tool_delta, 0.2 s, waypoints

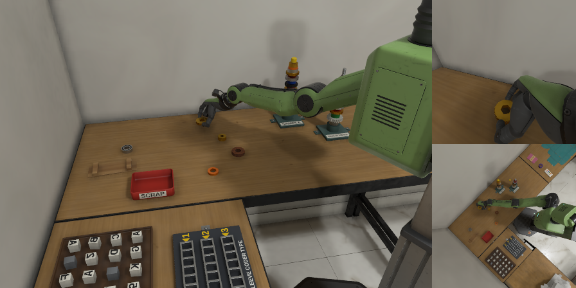R -75 675 1156, -54 83 -16, -28 0 96, 29, tips 15 17 112, 16 76 112, 6 45 63, -10 42 56. Base. Camera 704, -1 56 83, 100 2 0

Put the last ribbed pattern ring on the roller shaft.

R513500480500500500485t500508499i501493498m500500500r500500501 B500500500
